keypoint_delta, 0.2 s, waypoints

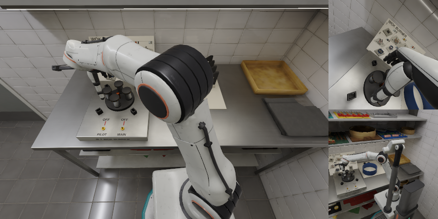R -319 528 568, -1 100 1, -10 -1 100, 136, tips 22 -15 175, 30 148 177, 6 149 178, -18 149 173, -40 147 146. Base. Camera 711, 0 80 61, 100 0 0

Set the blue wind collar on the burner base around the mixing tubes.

R503481500497499538504500463t499524502i500476501m500480500r500480500l501481508 B500500500
